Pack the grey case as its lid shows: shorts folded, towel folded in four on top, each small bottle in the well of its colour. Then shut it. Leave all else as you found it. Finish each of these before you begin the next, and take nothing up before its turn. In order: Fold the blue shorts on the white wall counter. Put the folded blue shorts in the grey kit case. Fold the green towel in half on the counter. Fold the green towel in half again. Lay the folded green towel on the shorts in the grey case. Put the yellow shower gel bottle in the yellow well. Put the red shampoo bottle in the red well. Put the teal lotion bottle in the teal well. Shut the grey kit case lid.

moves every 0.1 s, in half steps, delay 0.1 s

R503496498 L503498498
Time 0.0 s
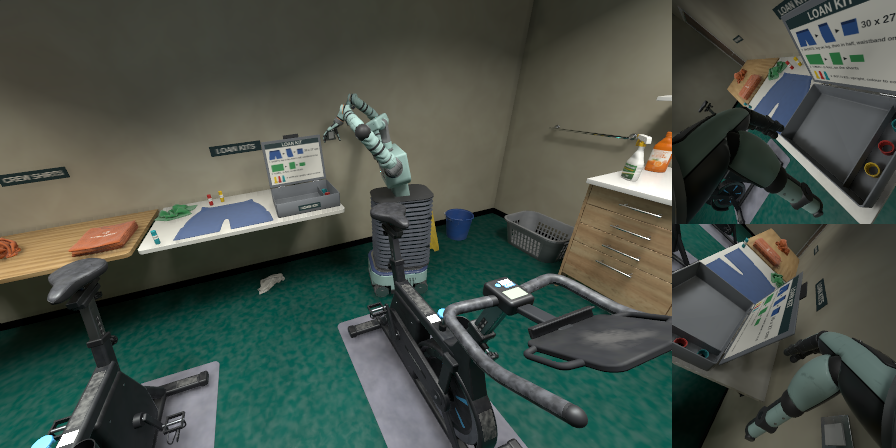C528 R507584819500600500400500497081t513490603i518589604m503590605e581585849 L488595731500600499600500503081t513510603i518411604m503410605e535575665

E510506
E535520
E568538
E597554
E612562
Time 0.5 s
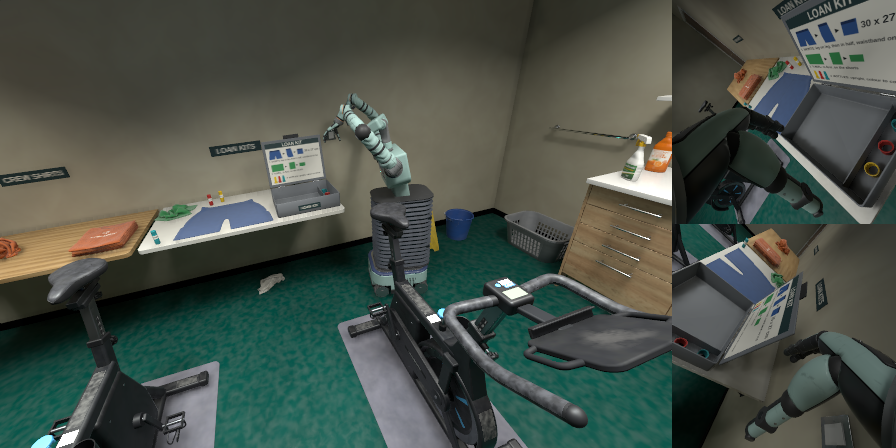C528 R507584819500600500400500497081t513490603i518589604m503590605e581585849 L488595732500600499600500503081t513510603i518411604m503410605e535575665

E609560
E586547
E552529
hold
hold
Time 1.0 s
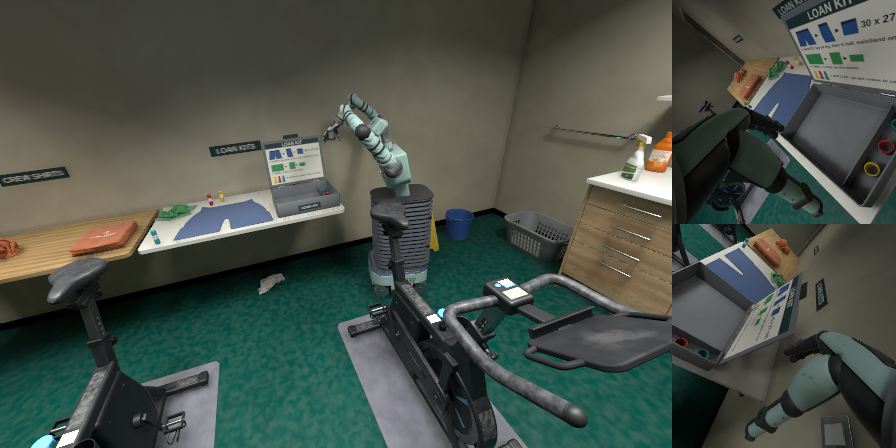C528 R507584819500600500400500497081t513490603i518589604m503590605e581585849 L488595731500600499600500503081t513510603i518411604m503410605e535575665

hold
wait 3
E503500
E518501
E545502
E578503
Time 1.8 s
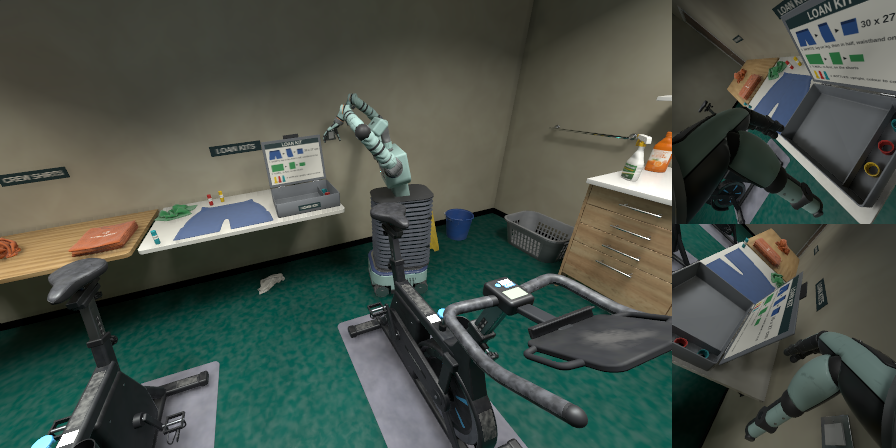C528 R507584819500600500400500497081t513490603i518589604m503590605e581585849 L488595731500600499600500503081t513510603i518411604m503410605e535575665

E608505
E630506
E641506
L502496497 E639506
E626506
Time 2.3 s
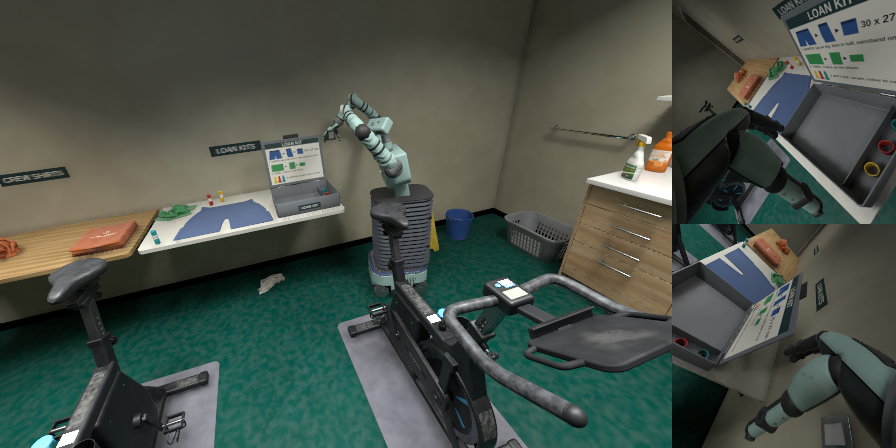C528 R507584819500600500400500497081t513490603i518589604m503590605e581585849 L488595731500600499600500503081t513510603i518411604m503410605e535575665

E601505
E568503
hold
hold
hold
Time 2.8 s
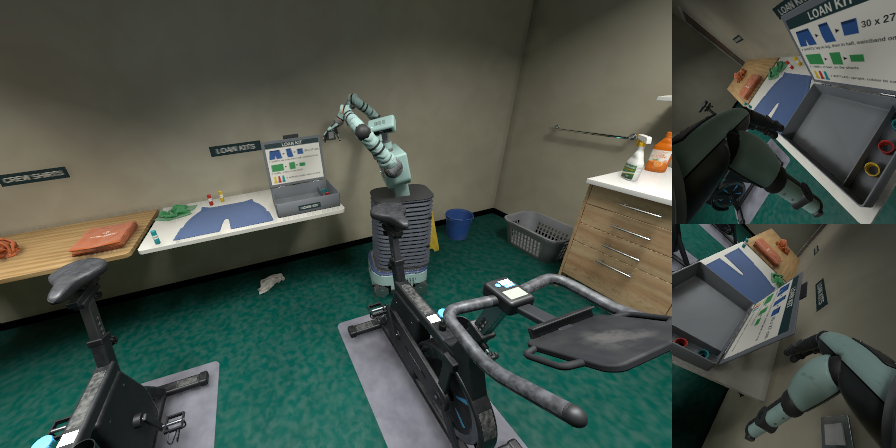C528 R507584819500600500400500497081t513490603i518589604m503590605e581585849 L488595731500600499600500503081t513510603i518411604m503410605e535575665

hold
hold
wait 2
E492505
E469519
E437539
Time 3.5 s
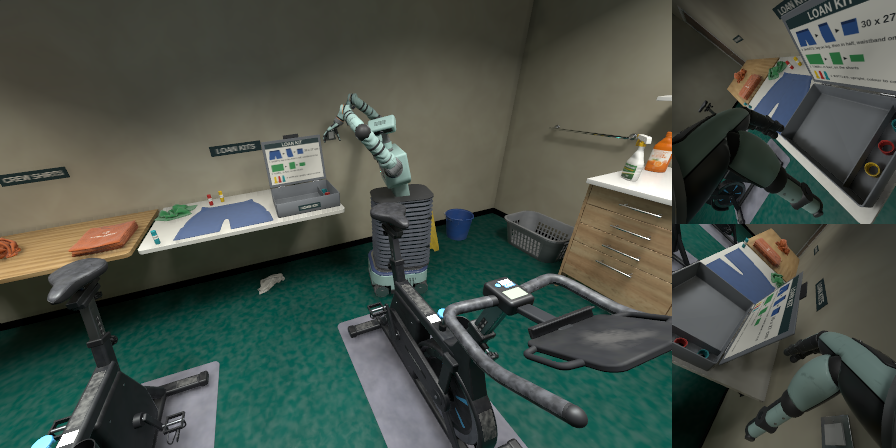C528 R507584819500600500400500497081t513490603i518589604m503590605e581585849 L488595731500600499600500503081t513510603i518411604m503410605e535575665

E405559
E381573
E372579
E379574
E401561
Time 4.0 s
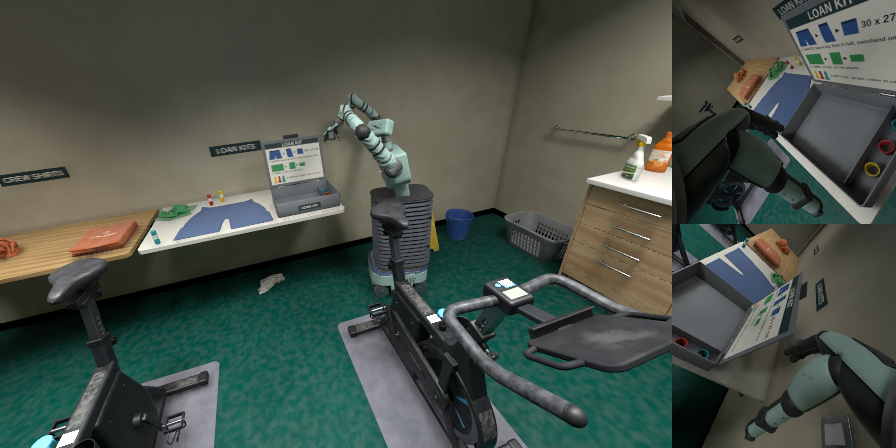C528 R507584819500600500400500497081t513490603i518589604m503590605e581585849 L488595731500600499600500503081t513510603i518411604m503410605e535575665

E435540
hold
hold
hold
hold
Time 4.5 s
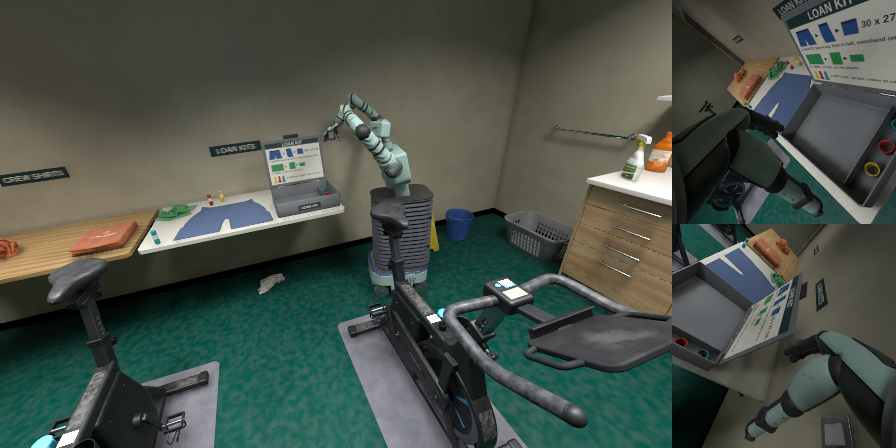C528 R507584819500600500400500497081t513490603i518589604m503590605e581585849 L488595731500600499600500503081t513510603i518411604m503410605e535575665

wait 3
E510499
E533497
E565493
E597490
E623487
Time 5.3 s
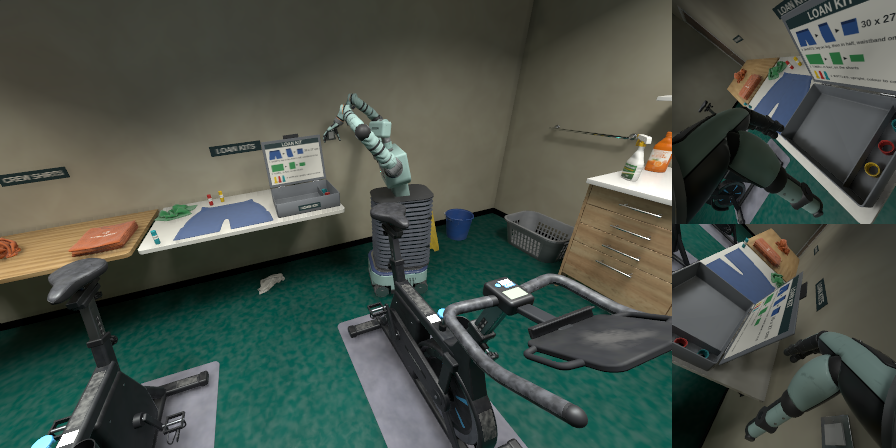C528 R507584819500600500400500497081t513490603i518589604m503590605e581585849 L488595731500600499600500503081t513510603i518411604m503410605e535575665

E638486
E642485
E634486
E615488
E586492
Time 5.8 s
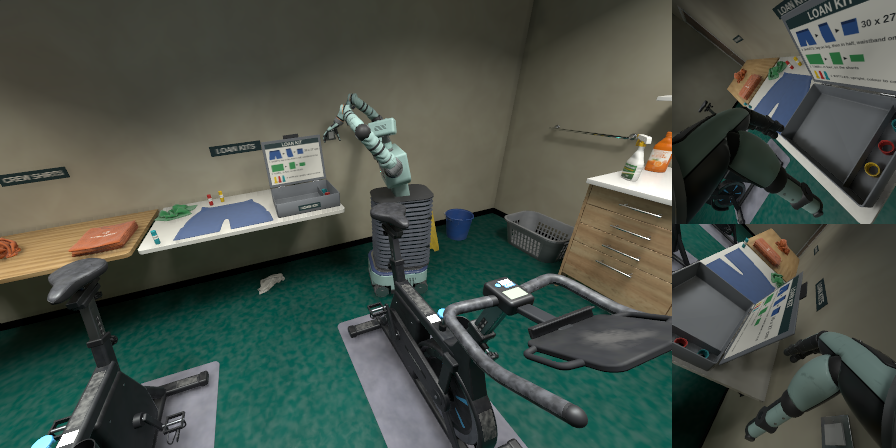C528 R507584819500600500400500497081t513490603i518589604m503590605e581585849 L488595731500600499600500503081t513510603i518411604m503410605e535575665

E551495
hold
hold
hold
hold
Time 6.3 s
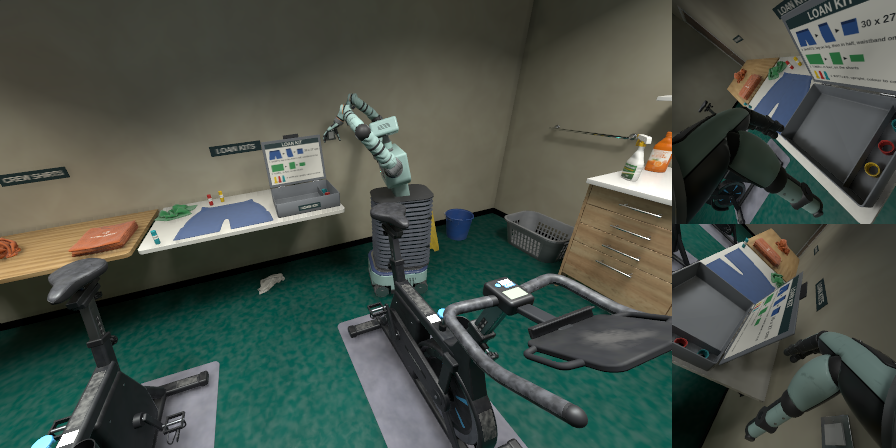C528 R507584819500600500400500497081t513490603i518589604m503590605e581585849 L488595731500600499600500503081t513510603i518411604m503410605e535575665

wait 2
E498499
E482489
E454471
E420450
E391432
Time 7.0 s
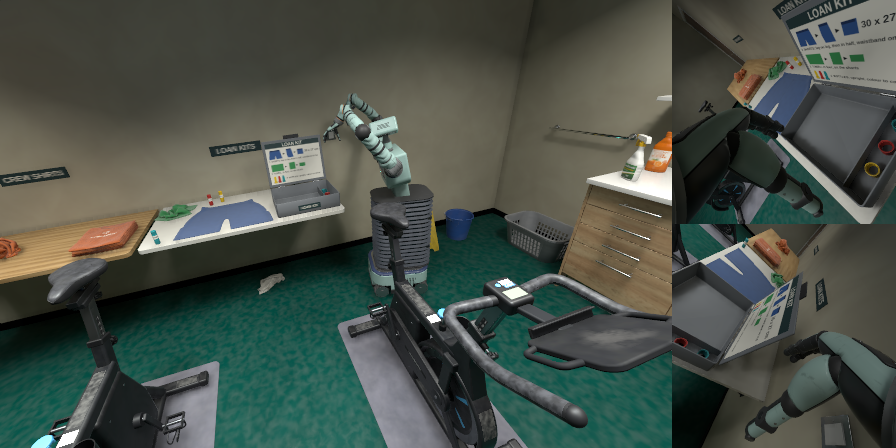C528 R507584819500600500400500497081t513490603i518589604m503590605e581585849 L488595731500600499600500503081t513510603i518411604m503410605e535575665

E374421
E372420
E386428
E413445
E449468
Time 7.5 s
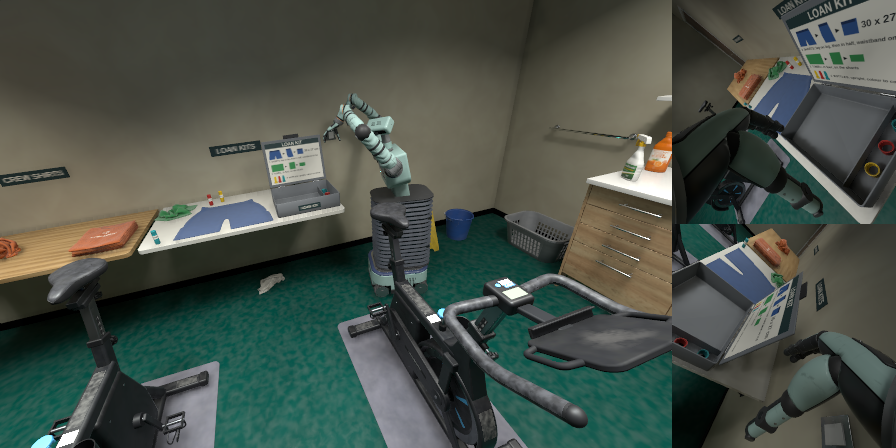C528 R507584819500600500400500497081t513490603i518589604m503590605e581585849 L488595731500600499600500503081t513510603i518411604m503410605e535575665

hold
hold
hold
hold
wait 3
B499500504
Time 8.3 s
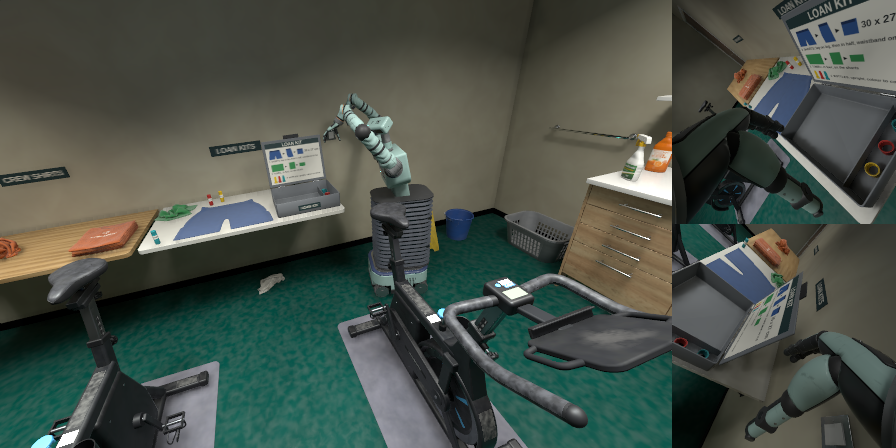C528 R507584819500600500400500497081t513490603i518589604m503590605e581585849 L488595731500600499600500503081t513510603i518411604m503410605e535575665

B498501511
B497501519
B496501527
B494501533
B493502540
